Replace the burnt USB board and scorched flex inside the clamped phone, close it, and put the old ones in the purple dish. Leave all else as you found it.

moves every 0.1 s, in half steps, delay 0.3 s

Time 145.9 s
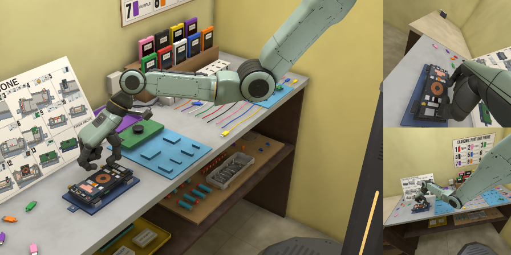C532 R437706525498600499419498441016t522531628i523578630m508553589r487549580e547651554

R483504458500482502500
R490506464498484502500
R492508478
R496510488
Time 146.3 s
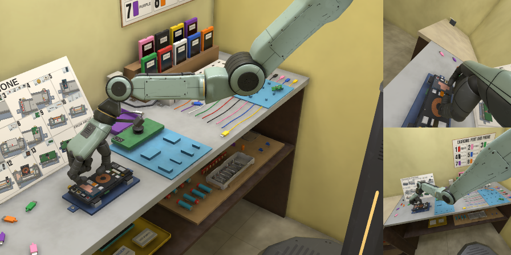C532 R433707514499600498429498430016t522532629i523581630m508553590r487548580e538643550

R498506494
R500502498500498500500
hold
hold
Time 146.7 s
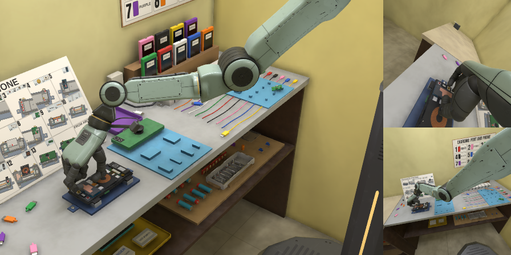C532 R431709509498600497432497426016t522532629i523581630m508553590r487548580e533639548

R502504500
R504508498500502502500
R504512498
R502512500
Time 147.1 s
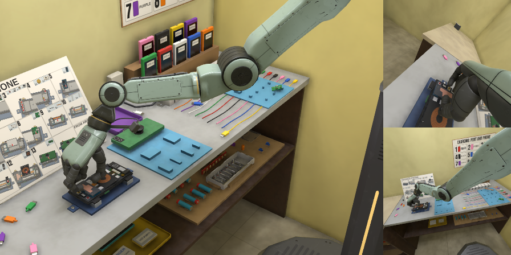C532 R431709509498600498433497426016t522532629i523581630m508553590r487548580e533638548

R500508500
R500508500
hold
Rt500499500
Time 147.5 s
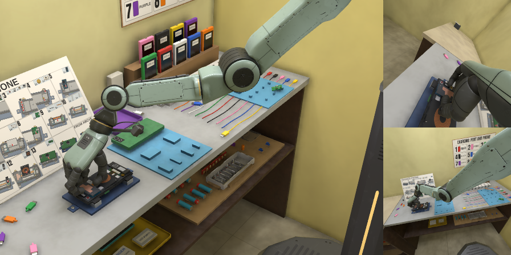C532 R432712509497600498432496426016t522532629i523581630m508553590r487548580e534639548

Rt500501500i500498500
Rt500504500i500495500
hold
Rt500499500i501495500
Rt500499500i500499499
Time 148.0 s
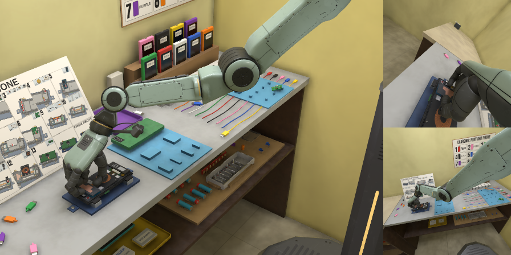C532 R432713509497600498432497426015t522532628i523580630m508553590r487548580e534639548

Rt501503499i501496498m500500498r500500498
Ri500497498m500500496r500500497
Rt500504499r500500496
Rm500500496
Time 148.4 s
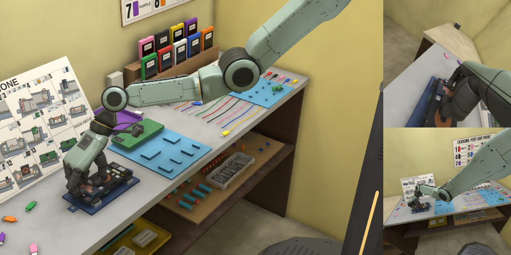C532 R432713508497600498432497426013t522533628i523577630m508553590r487548580e534639548

Rr500501497
hold
hold
R498500500
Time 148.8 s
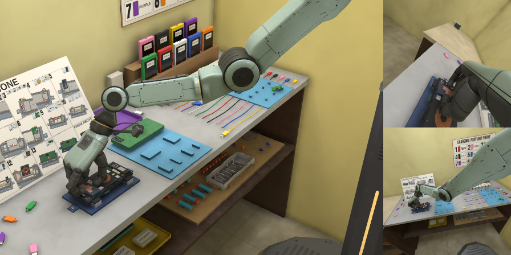C532 R432713509497600498432497426012t522534628i523578630m508553585r487548576e534639548

R498494500
R498486500
R498480500
R500480500i500495499
R502484500
R500482500
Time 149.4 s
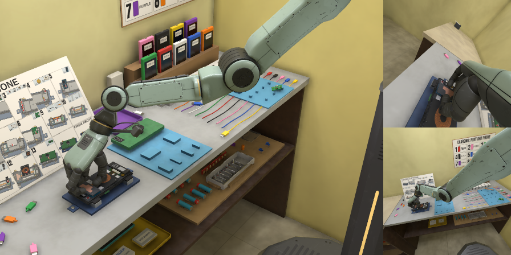C532 R432711509497600498432496426012t522534628i523578630m508553584r487549574e534640548

R500488500
hold
hold
R514500510
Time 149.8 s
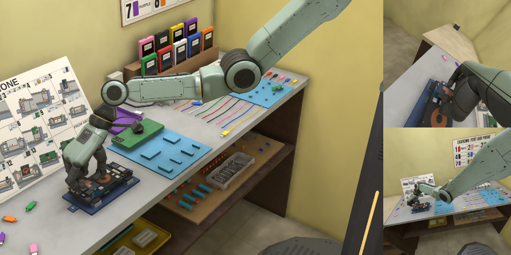C532 R432707509497600498432496426012t522534629i523577631m508553584r487549574e535640548

R530500520
R550502529
R563500539500498500500
R573502547
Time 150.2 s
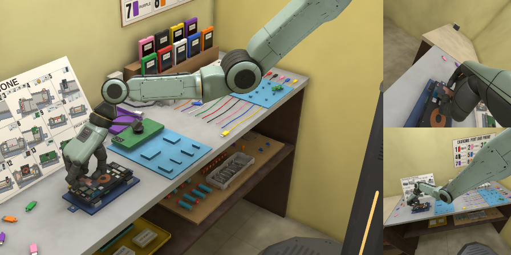C532 R434707510497600498432497426012t522534629i523577631m508553584r487549574e539644549

R579502551
R583502551
R583502551
R581502553502498498500
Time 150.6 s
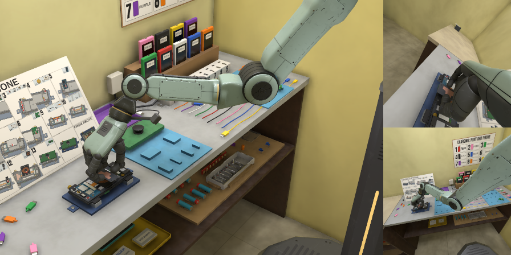C532 R448707519496600498433496426012t522534629i523577631m508553584r487549574e555656554

R581504553
R581508551
R577516547
R560530537502500496500
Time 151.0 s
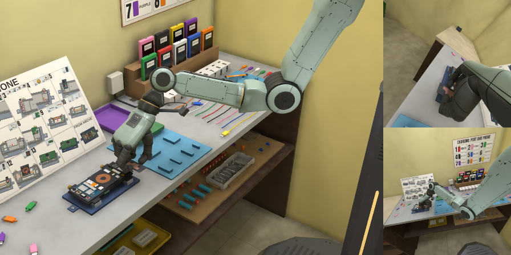C532 R467707530496600498433496425012t522534629i523577631m508553584r487549574e573663558

R538542525
R518540514
R504530504t500502499i500497498
R500516500t500501500i500499500
